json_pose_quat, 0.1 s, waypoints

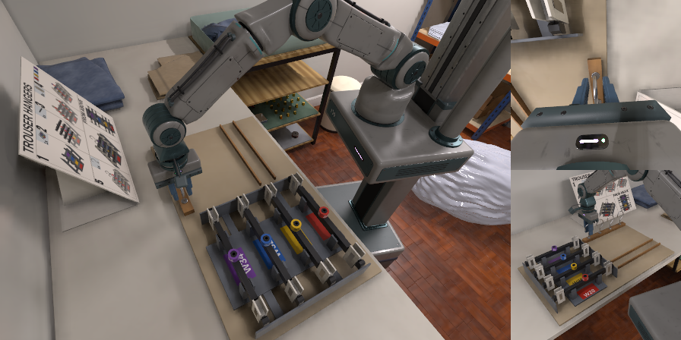R 683 174 65, 0 -1 -100, 96 29 0, 26. Base. Camera 602 630 647, -16 -64 -75, -98 20 4
{"arm": {"position": [0.683, 0.174, 0.065], "rotation": [0.003, 0.594, 0.804, -0.001], "gripper": 0.026}, "base": [0.000, 0.000, 0.000]}

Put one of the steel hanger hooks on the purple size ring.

{"arm": {"position": [0.683, 0.175, 0.057], "rotation": [-0.002, 0.595, 0.804, -0.002]}}
